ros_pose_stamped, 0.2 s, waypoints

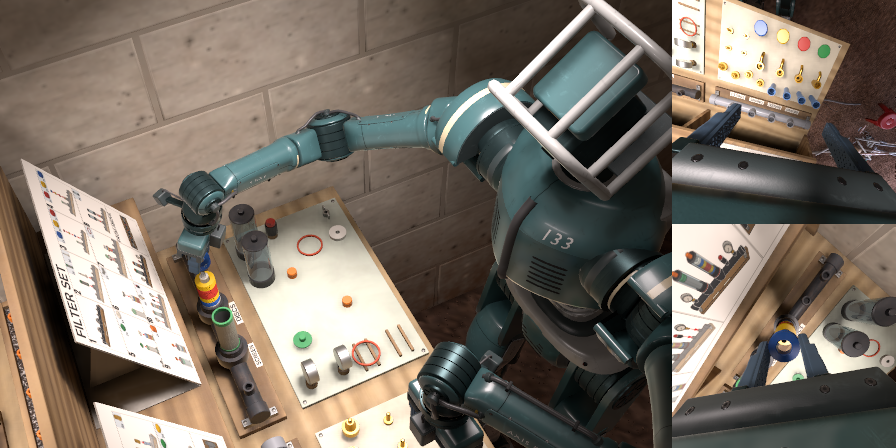R 546 -420 231, 15 -15 -98, -70 -71 0, 39. L 406 199 413, 0 0 -100, 0 100 0, 110. Base. Camera 721 586 1530, -27 -57 -78, -88 48 -5
right_pose: {position: {x: 0.5462, y: -0.4197, z: 0.2315}, orientation: {x: 0.921, y: -0.376, z: 0.097, w: 0.040}}
right_gripper: {position: 0.0388}
left_pose: {position: {x: 0.4062, y: 0.1989, z: 0.4132}, orientation: {x: 0.000, y: 1.000, z: 0.000, w: 0.000}}
left_gripper: {position: 0.1100}
base: {forward: 0.0000, left: 0.0000, turn_left: 0.000}

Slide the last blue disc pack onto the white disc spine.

right_pose: {position: {x: 0.5470, y: -0.4201, z: 0.2296}, orientation: {x: 0.921, y: -0.375, z: 0.095, w: 0.039}}
right_gripper: {position: 0.0355}
left_pose: {position: {x: 0.4061, y: 0.1989, z: 0.4123}, orientation: {x: 0.000, y: 1.000, z: 0.000, w: 0.000}}
base: {forward: -0.0002, left: 0.0002, turn_left: 0.000}
